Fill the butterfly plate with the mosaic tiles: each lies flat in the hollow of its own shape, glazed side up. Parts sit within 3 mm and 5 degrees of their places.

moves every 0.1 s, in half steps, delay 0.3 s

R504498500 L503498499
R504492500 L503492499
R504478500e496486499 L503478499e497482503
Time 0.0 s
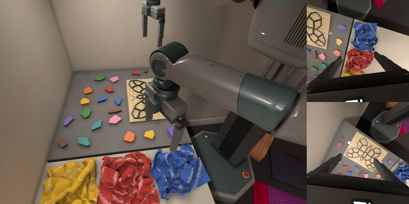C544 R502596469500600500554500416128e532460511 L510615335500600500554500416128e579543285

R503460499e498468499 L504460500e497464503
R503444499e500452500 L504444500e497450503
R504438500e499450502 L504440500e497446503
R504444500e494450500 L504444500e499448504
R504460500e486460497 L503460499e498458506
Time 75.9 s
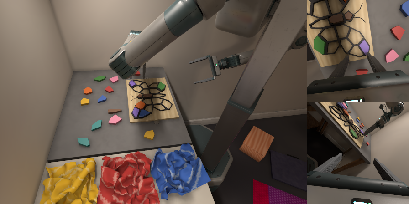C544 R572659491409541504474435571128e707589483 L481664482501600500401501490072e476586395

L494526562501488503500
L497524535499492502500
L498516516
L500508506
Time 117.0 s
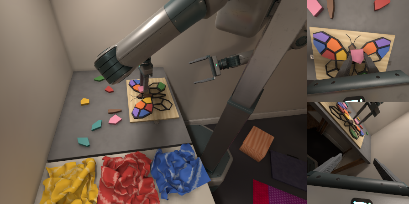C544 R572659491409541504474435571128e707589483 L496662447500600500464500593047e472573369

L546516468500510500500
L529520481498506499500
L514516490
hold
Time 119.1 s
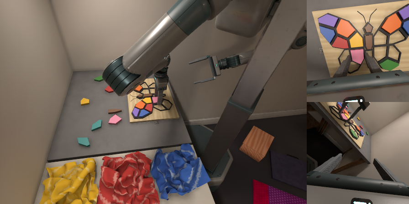C544 R572659491409541504474435571128e707589483 L514670433500600500480500598056e479577361

L502472501
L487460506
L463462512500498500500
L431472523500494500520
L399486535500492500500
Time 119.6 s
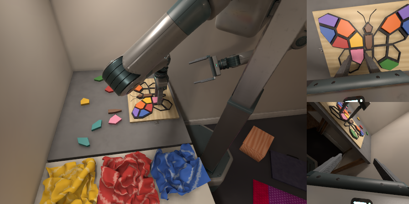C544 R572659491409541504474435571128e707589483 L515669433500600500480500598052e478577361

L374492547500490500500
L361496550500490500500
L359496552500488500500
L359498552500488500500e467472537
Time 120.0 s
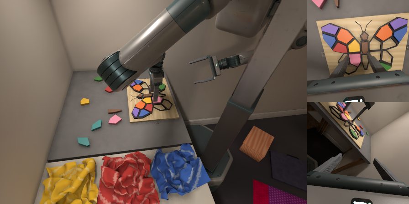C544 R573659491409541504474435571128e707589483 L506664436500600500478500597072e475572362

L359498552502488501500
L359498552502490501500
L359496552501490503500
L357496551499490502500
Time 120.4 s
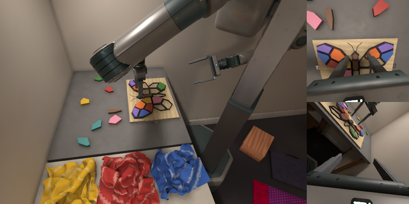C544 R572659491409541504474435571128e707589483 L483664444501600500472501596072e470568366

L367502548499490502500
L384512542499490502500
L411520533
L438524522501494503500
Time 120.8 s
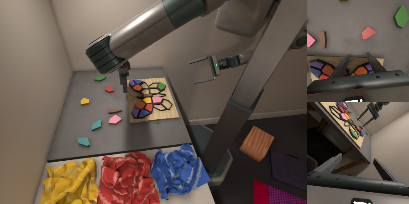C544 R572659491409541504474435571128e707589483 L460664453501600500466500594072e465565375

L463522512
L481516506
L493510502
L499504502
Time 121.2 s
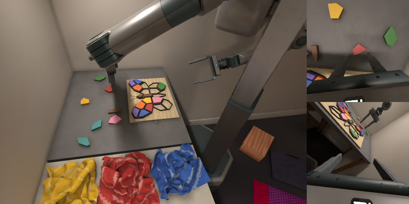C544 R572659491409541504474435571128e707589483 L443667459501600499462501592072e464566384

hold
hold
hold
L500508500
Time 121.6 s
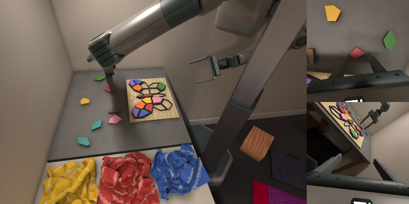C544 R572659491409541504474435571128e707589483 L441669460500600500461500592072e464567386

L498518499500498500500
L498520499
L498516499
hold
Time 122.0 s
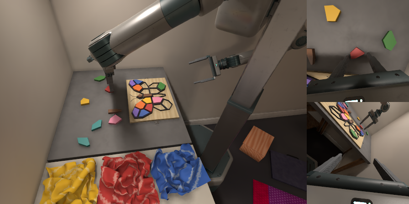C544 R572659491409541504474435571128e707589483 L441670460500600500461500592072e464568386

L501502498
hold
L503498499500500500481
hold
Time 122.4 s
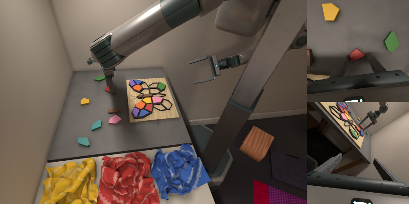C544 R572659491409541504474435571128e707589483 L440673460500600500460500592072e465569387

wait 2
L502494501500500500493
L502476501
L506456500500502500504
L523438502500504500500
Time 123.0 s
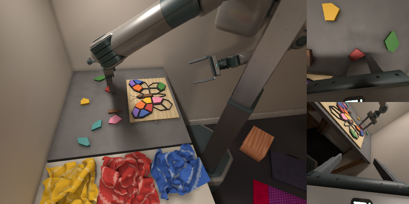C544 R572659491409541504474435571128e707589483 L440673460500600500460500592059e465569387

L548436508500508500500
L581450513500512500500
L604470518500516500500
L623486520500520500500
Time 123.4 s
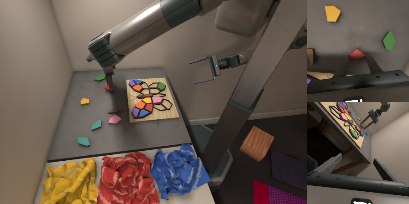C544 R572659491409541504474435571128e707589483 L441668460500600500461500592059e464567385

L629496521500522500500e507516509
L631498521500522500500
L631498521501520498500
L632498520499520497500
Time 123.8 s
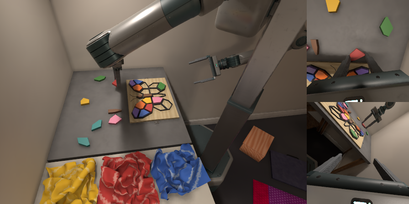C544 R572659491409541504474435571128e707589483 L455662462500600500468500595059e464566383

L627498520501520498500
L615500518500518500500
L597502515500516500500
L572510512500512500500
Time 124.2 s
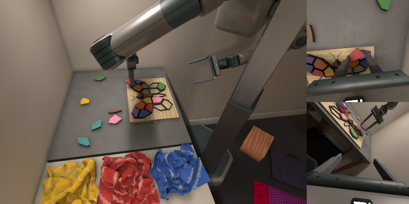C544 R572659491409541504474435571128e707589483 L476661466500600500480500598059e465570385

L548516508500508500500
L530518505
L516516502
hold
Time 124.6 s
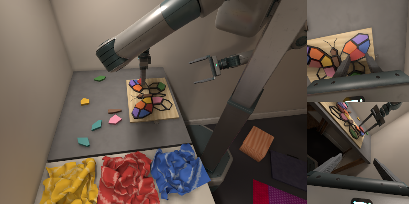C544 R572659491409541504474435571128e707589483 L492662468500600500489500599059e468575390

hold
L503500499
hold
hold
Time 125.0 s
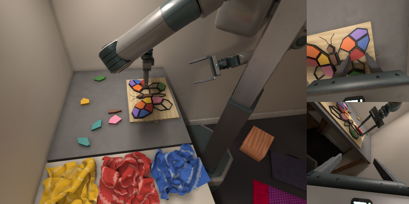C544 R572659491409541504474435571128e707589483 L496665469500600500491500600059e470577391

L501510498500502500500
L501520498
L501526498
L501524498
hold
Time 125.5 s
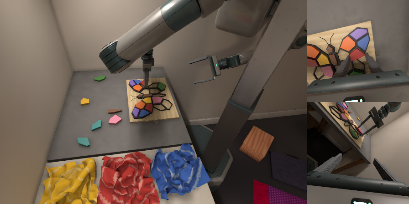C544 R572659491409541504474435571128e707589483 L496666469500600500491500600059e470578391

hold
hold
hold
L502500501500500500510
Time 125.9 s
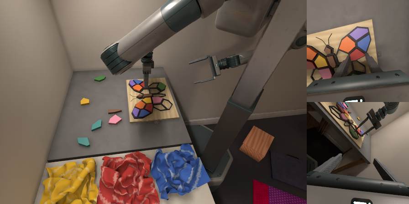C544 R572659491409541504474435571128e707589483 L496670469500600500492500600059e471579391

L502500501500500500505
hold
hold
L501488498
L501470498
